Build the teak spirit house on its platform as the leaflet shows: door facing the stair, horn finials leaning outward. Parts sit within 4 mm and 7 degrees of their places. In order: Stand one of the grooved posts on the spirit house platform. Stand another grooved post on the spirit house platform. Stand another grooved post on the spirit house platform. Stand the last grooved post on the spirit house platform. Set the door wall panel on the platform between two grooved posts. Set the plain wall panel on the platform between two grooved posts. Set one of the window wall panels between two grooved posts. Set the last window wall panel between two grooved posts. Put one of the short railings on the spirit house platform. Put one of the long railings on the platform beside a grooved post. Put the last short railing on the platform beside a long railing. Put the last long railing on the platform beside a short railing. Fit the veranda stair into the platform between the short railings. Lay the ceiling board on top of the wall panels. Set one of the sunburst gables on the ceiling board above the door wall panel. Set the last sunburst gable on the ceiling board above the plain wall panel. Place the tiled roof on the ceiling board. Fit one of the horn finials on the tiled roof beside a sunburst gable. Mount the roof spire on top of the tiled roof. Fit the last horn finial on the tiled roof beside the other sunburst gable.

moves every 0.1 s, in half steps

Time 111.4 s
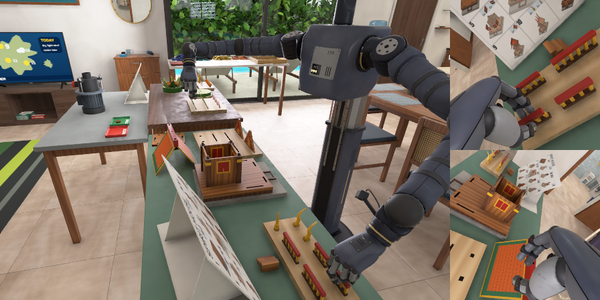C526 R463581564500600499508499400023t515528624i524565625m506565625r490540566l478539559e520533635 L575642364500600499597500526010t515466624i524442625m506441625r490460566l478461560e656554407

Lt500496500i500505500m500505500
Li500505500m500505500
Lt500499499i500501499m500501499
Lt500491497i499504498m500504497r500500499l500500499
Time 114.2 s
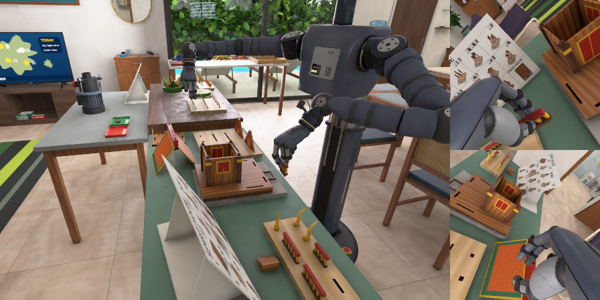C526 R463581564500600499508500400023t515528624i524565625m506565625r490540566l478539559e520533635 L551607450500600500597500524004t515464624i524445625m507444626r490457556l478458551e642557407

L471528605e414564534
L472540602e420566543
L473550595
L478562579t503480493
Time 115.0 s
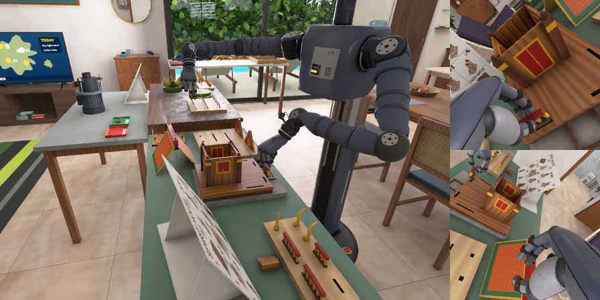C526 R463581564500600499508499400023t515528624i524565625m506565625r490540566l478539559e520533635 L543628478500600500597500523004t516464624i525445625m507444626r490457556l478458551e621580423

hold
hold
hold
L500504500499496503500
L499510498497494503500
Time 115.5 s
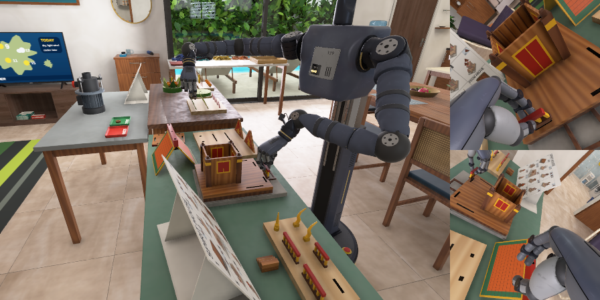C526 R463581564500600499508499400023t515528624i524565625m506565625r490540566l478539559e520533635 L543629478500600500597500523004t516464624i525445625m507444626r490457556l478458551e622581424

L499510498
L500508500
L500506500501500502500t504480492i497511495
L500506500
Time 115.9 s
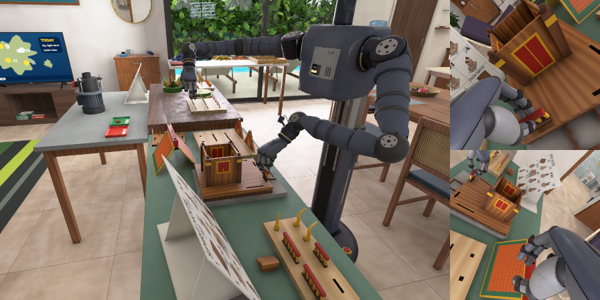C526 R463581564500600499508499400023t515528624i524565625m506565625r490540566l478539559e520533635 L542631478498600499597502525004t516464624i524445625m507444625r490457556l478458551e623582425

L500508500e497498499
L501512502
L500508500
hold
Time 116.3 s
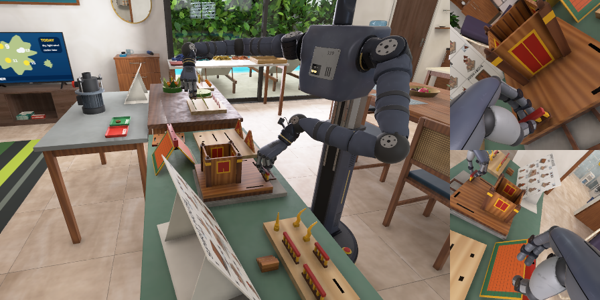C526 R463581564500600499508499400023t515528624i524565625m506565625r490540566l478539559e520533635 L542633478498600499597502525004t517464624i524444625m507444625r490457556l478458551e623582425

hold
L500506500
L500510500
L500510500
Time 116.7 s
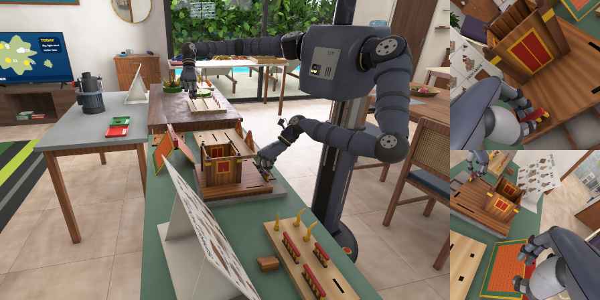C526 R463581564500600499508499400023t515528624i524565625m506565625r490540566l478539559e520533635 L542634478498600499597502525004t517464624i524444625m507444625r490457556l478458551e623582425

L500506500t502485495i498508497m499508496
L500504500t501495499i499503499m499503499
Lt500501500i500499500m500499500
Lt500502500i500498500m500498500
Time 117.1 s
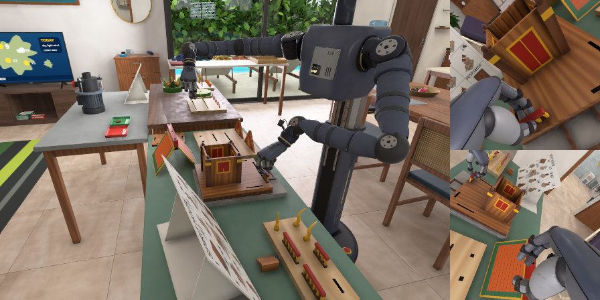C526 R463581564500600499508499400023t515528624i524565625m506565625r490540566l478539559e520533635 L542635478497600499597503525006t516465625i524444625m507444626r490457556l478458551e623582425

Lt500503500i500497500m501496500
Lt500504500i500496500m500496500
Lt500508500i500491500m500491500r500502504l500502504
Lt499505500m499492500l500501503
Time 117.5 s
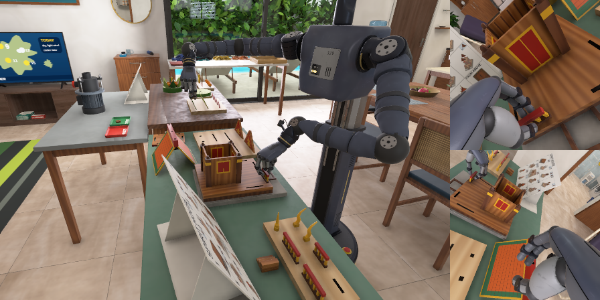C526 R463581564500600499508499400023t515528624i524565625m506565625r490540566l478539559e520533635 L542635478498600499597502525016t516470625i524439625m507438626r490457556l478458551e623582425

Lm499495500r500502507l501502506
Lr500500504l500500503
L500496500r500500503l500500503
L502480499r500500502l500500502
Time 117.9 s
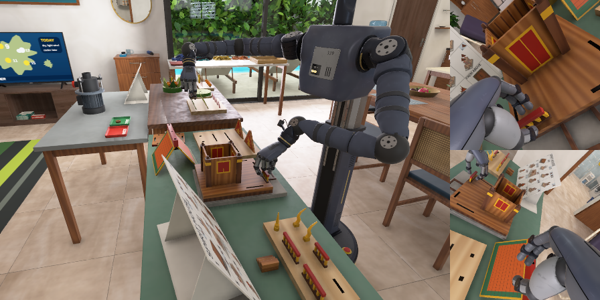C526 R463581564500600499508499400023t515528624i524565625m506565625r490540566l478539559e520533635 L542635478498600499597502525025t515473625i524433625m506433626r490459563l478460557e623582425

L502462493r500500502
L503450469r500500502
L506448440r500500502l501500501
L507454416e536442448
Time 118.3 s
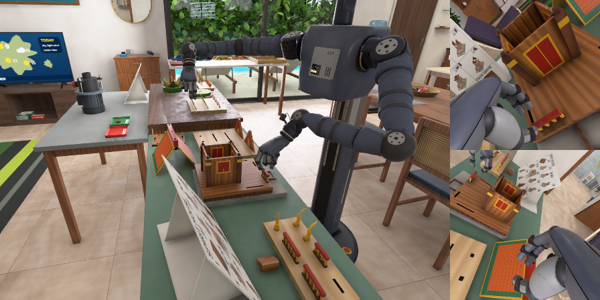C526 R463581564500600499508499400023t515528624i524565625m506565625r490540566l478539559e520533635 L543625472498600499597503525025t515473625i524433625m506433626r490459565l478460558e625577420

L511466402r500501501
L509478392l500501501
L509486392501500497500
L509492392
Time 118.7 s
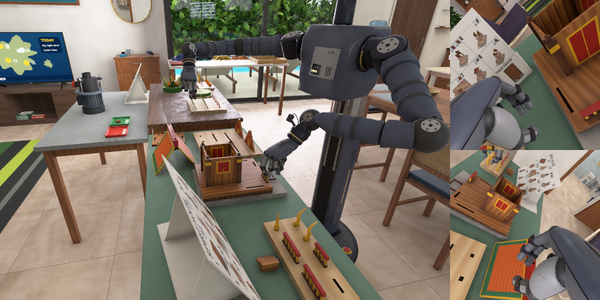C526 R463581564500600499508499400023t515528624i524565625m506565625r490540566l478539559e520533635 L545620453498600499597502525025t515473625i524433625m506433626r490460566l479461559e636565410

L510496390
L510500390
L510504390e537456484
L510510390
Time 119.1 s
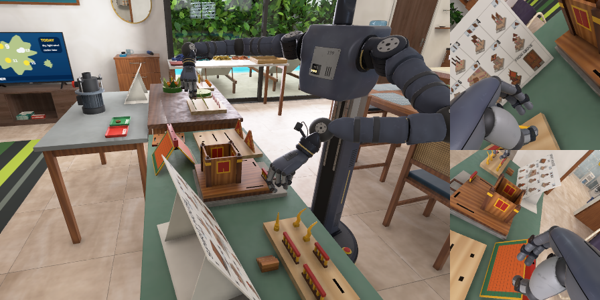C526 R463581564500600499508499400023t515528624i524565625m506565625r490540566l478539559e520533635 L547620426499600499597501525025t515473625i524433625m506433626r490460566l479461560e646555406

L511514391
L510522394502500499500
L510528396
L508538407
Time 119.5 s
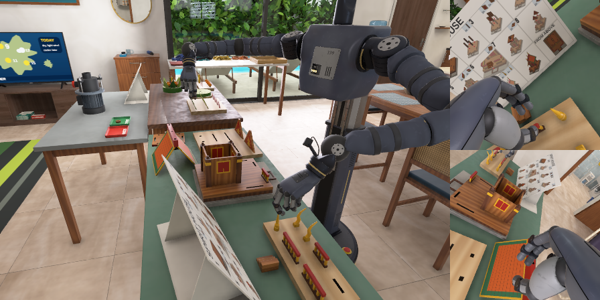C526 R463581564500600499508499400023t515528624i524565625m506565625r490540566l478539559e520533635 L549624404499600500597501525025t515473625i524433625m506433626r490460566l479461560e649551405

L508544423
L505546449
L504542471
L503526490
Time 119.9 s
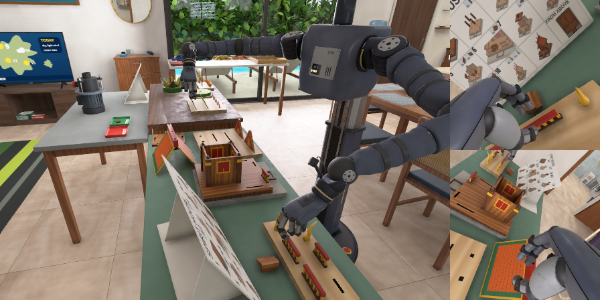C526 R463581564500600499508499400023t515528624i524565625m506565625r490540566l478539559e520533635 L550633392499600501597501525025t515473625i524433625m506433626r490460566l479461560e646553405

L501508497
hold
hold
L500516500
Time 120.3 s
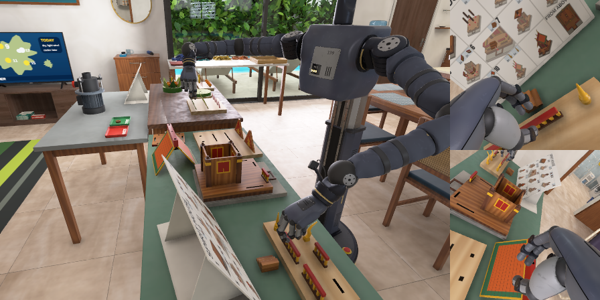C526 R463581564500600499508499400023t515528624i524565625m506565625r490540566l478539559e520533635 L550635391499600500597501525025t515473625i524433625m506433626r490460566l479461560e646553406

L500532500
L500534500
L500526500
hold
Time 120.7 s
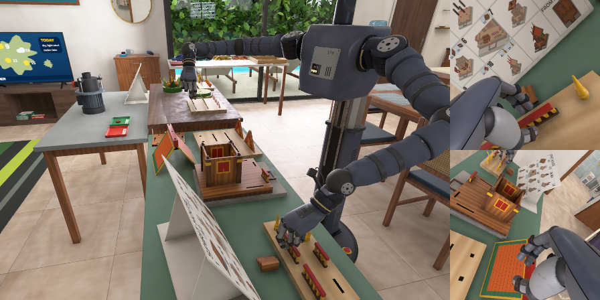C526 R463581564500600499508499400023t515528624i524565625m506565625r490540566l478539559e520533635 L550641391499600500597501525025t515473625i524433625m506433626r490460566l479461560e644556407

L501504502
hold
Lt500495500i499504500m500505500
Li499505500m500506500
Lt500495500i500505500m500506500
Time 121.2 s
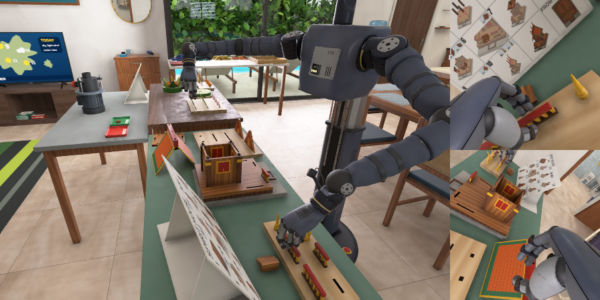C526 R463581564500600499508499400023t515528624i524565625m506565625r490540566l478539559e520533635 L550642391499600500597501525018t515470625i524436625m506437626r490460566l479461560e644557407

Lt500495500i500505500m500506500
Lt500495500i500505500m500506500
Lt499495500i500505500m500506500
Lt499495500i500505500m500506500
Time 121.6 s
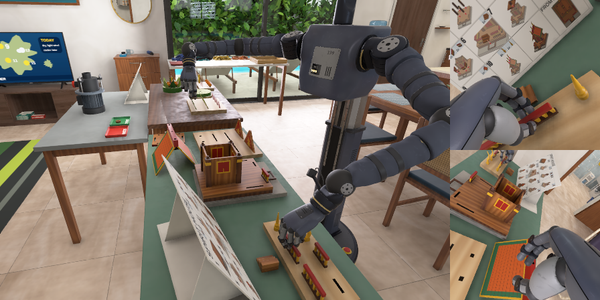C526 R463581564500600499508499400023t515528624i524565625m506565625r490540566l478539559e520533635 L550642391499600500597501525008t515465625i524442626m506443626r490460566l479461560e644557407

Lt500500499i500506500m500501499
Lt500494498i500502499m500504498
Lt501485495i499505498m499507496r500499498l500499498
Lt502477492i498507496m499510495r500500497l501500497
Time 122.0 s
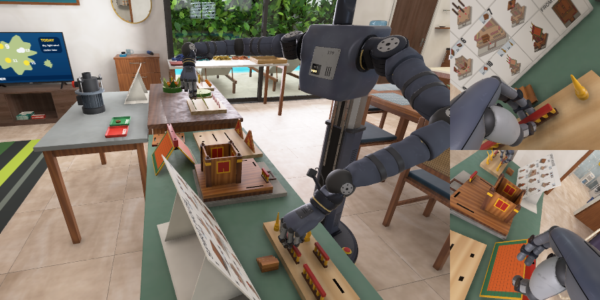C526 R463581564500600499508499400023t515528624i524565625m506565625r490540566l478539559e520533635 L550642391499600500597501525006t515465625i524444626m507444626r490460566l478461559e644557407

Lt502476491i498509496m499511494
L500498500i498510496m499512494r500500497l501499497
L500486500r500500497l501500498
L500468500l500500498e507478491
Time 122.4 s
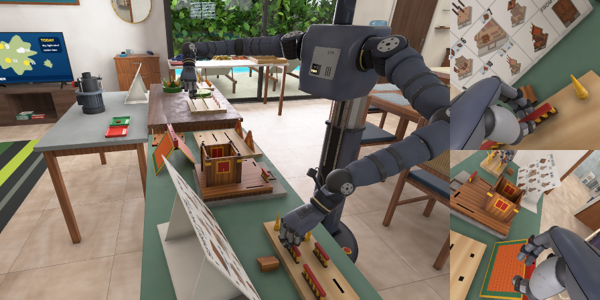C526 R463581564500600499508499400023t515528624i524565625m506565625r490540566l478539559e520533635 L550641391499600500597501525004t515464625i524444625m506444626r490460562l479460556e644556407

L499448503500502500500r500500497l500500498
L497432510500504500500
L493416528500510500500r500499497l500499498
L490408547500516500500
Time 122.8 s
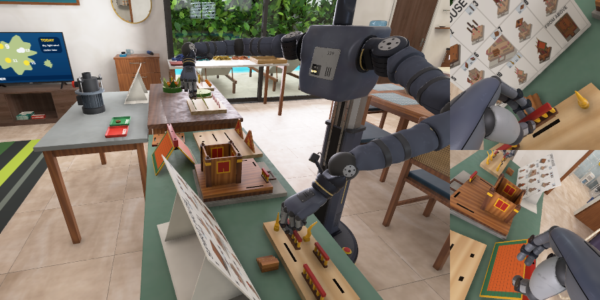C526 R463581564500600499508499400023t515528624i524565625m506565625r490540566l478539559e520533635 L550629393499600500597501523004t515464625i524444625m506444626r490460559l479460554e648550404

L485412563500526500500
L480422578500532500500r500499498l500499498
L477432587502536499500
L475440594501538497500
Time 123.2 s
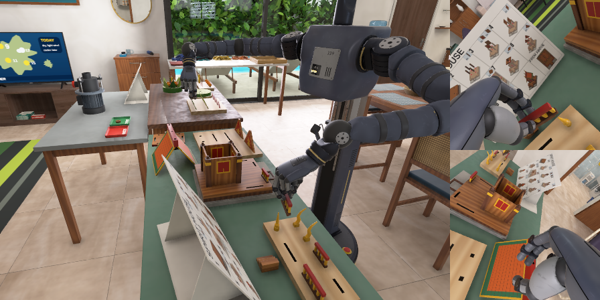C526 R463581564500600499508499400023t515528624i524565625m506565625r490540566l478539559e520533635 L546612407499600499600501504004t515464624i524444625m506444626r490459557l478459552e648545403

L474450597500540500500t503478491i497510496r499499499
L475456601500540500500e458492496
L476460603502538499500
L474464603502538499500
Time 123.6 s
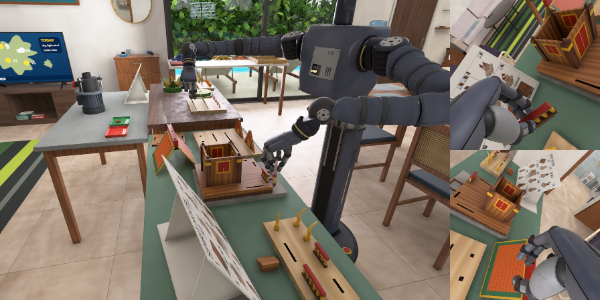C526 R463581564500600499508499400023t515528624i524565625m506565625r490540566l478539559e520533635 L540600431499600500596501472004t515463624i523444625m506444626r490458556l478459551e640544402

L472470604500540500500
L472474604500540500500
L472476604500540500500
L473480606500538500500
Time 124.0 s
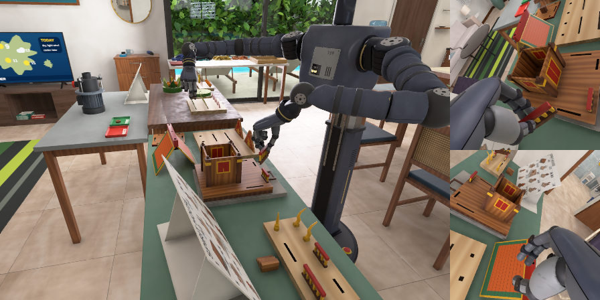C526 R463581564500600500508500400023t515528624i524565625m506565625r490540566l478539559e520533635 L535594453499600500583500445004t515463624i523443625m506444626r490458556l478459551e626546404

L473484606500538500500
L475488605502540499500e414504528
L475492605502540499500e414500532
L473496606500538500500
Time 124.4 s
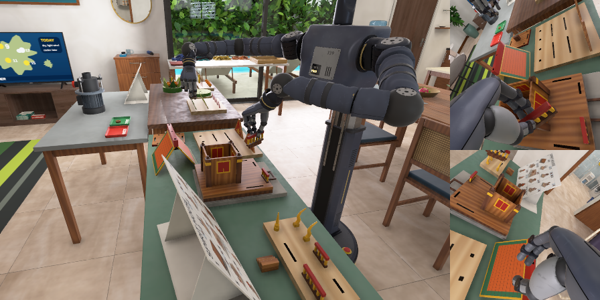C526 R463581564500600500508500400023t515528624i524565625m506565625r490540566l478539559e520533635 L530592473500600500567500426004t515463624i523443625m506444626r490458556l478459551e607547410

L474500608500538500500t501478492i498511496r500499500
L473504606500540500500
L473512606500540500500
L474522603500536500500
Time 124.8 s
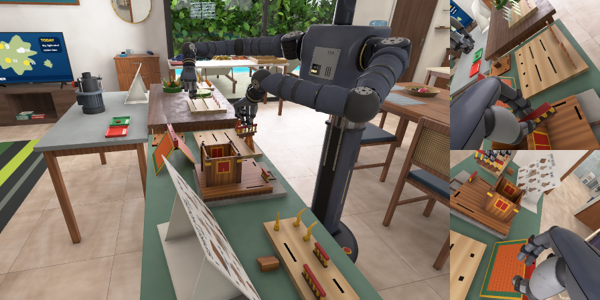C526 R463581564500600500508500400023t515528624i524565625m506565625r490540566l478539559e520533635 L524592496500600500542500409004t515463625i523443626m506444626r490457556l478459551e588549422

L476540596501530502500
L480558584501522502500
L489582551e477534547
L496600518
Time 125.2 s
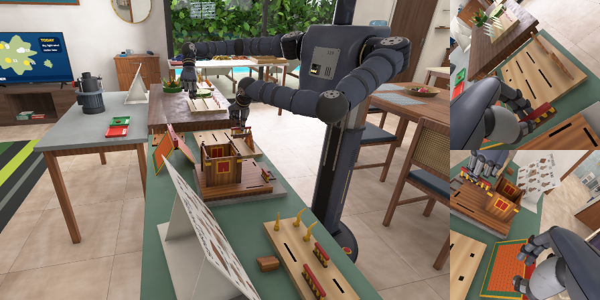C526 R463581564500600499508499400023t515528624i524565625m506565625r490540566l478539559e520533635 L519602515500600500523500403004t515463625i523443626m506444626r490457556l478459551e578556436

L500606500500500500500
L501598497
L500576500
L501554502501500502500
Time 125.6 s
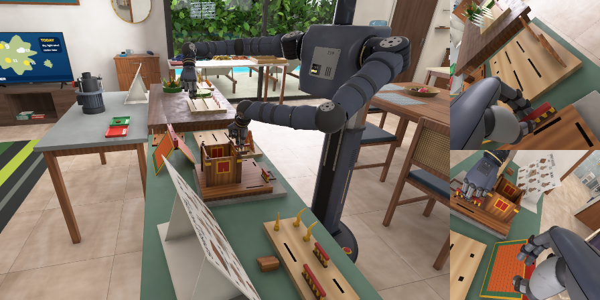C526 R463581564500600499508500400023t515528624i524565625m506565625r490540566l478539559e520533635 L519625516501600500523500403004t515463625i523443626m506444626r490457556l478459551e580565441

L502530499
hold
hold
hold
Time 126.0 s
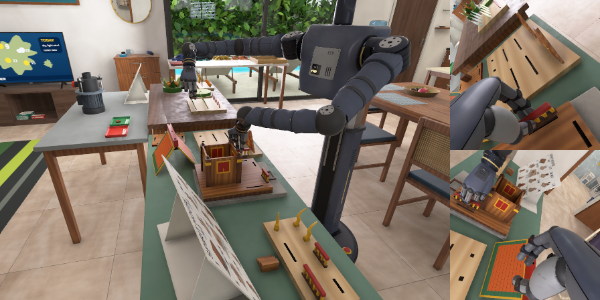C526 R463581564500600499508499400023t515528624i524565625m506565625r490540566l478539559e520533635 L519629516500600500523500403004t515463625i523443626m506444626r490457556l478459551e581568442

hold
hold
L500502500500502500500m500511495
L500504500502506499500
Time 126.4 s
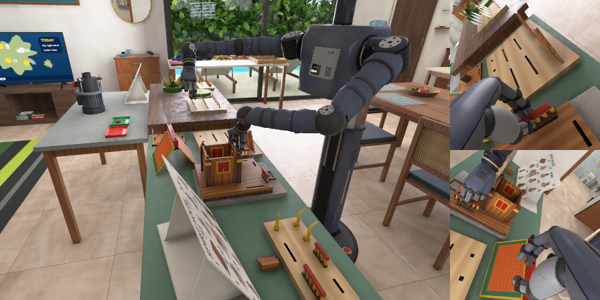C526 R463581564500600499508499400023t515528624i524565625m506565625r490540566l478539559e520533635 L519629516500600500523500403004t515463625i523443626m506444626r490457556l478459551e581568442

L500506500503508497500
L500506500503508497500
L500506500
L501504502
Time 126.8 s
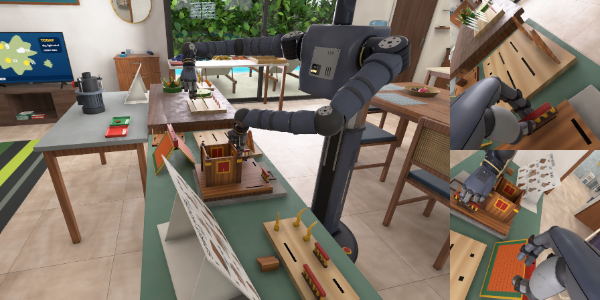C526 R463581564500600499508499400023t515528624i524565625m506565625r490540566l478539559e520533635 L519630516502600502518501402004t515463625i523443626m508444626r490457556l478459551e581568444

L500504500
L500506500
L500510500
L500512500
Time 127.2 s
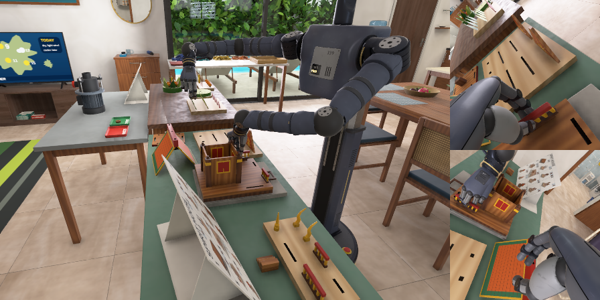C526 R463581564500600499508499400023t515528624i524565625m506565625r490540566l478539559e520533635 L519632516502600502518501402004t515463625i523443626m508444626r490457556l478459551e581569444

L502508499
hold
hold
L503494501
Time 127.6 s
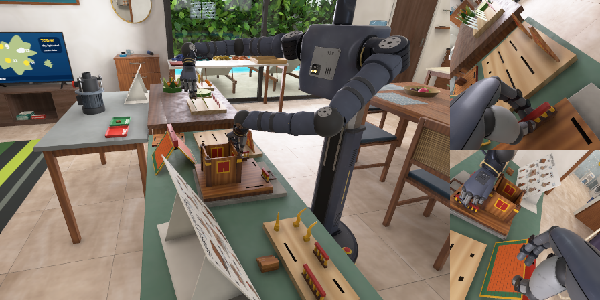C526 R463581564500600499508499400023t515528624i524565625m506565625r490540566l478539559e520533635 L519632516502600502518501402004t515463625i523443626m508444626r490457556l478459551e581570444

L503486501
L502484499
L500486500
L500490500
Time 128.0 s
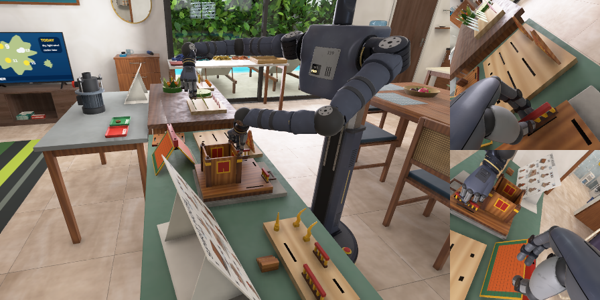C526 R463581564500600499508499400023t515528624i524565625m506565625r490540566l478539559e520533635 L519630516502600501518501402004t515463625i523443626m508444626r490457556l478459551e581568444

hold
hold
hold
L502504499501498504500
L502506499500494506500
